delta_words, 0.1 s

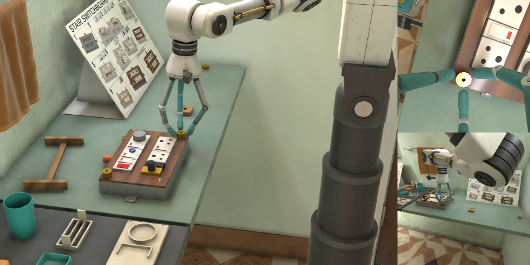R -49 719 1286, -6 100 -7, -92 -3 40, 29, tips 0 -20 199, 19 10 200, -18 10 199. Base. Camera 779, 0 49 87, 100 1 0

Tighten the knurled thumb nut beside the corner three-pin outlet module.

R right 0 tipaway 2 ccw 34 tipleft 2 open 1t500500500i500500500m499501500 B500500500
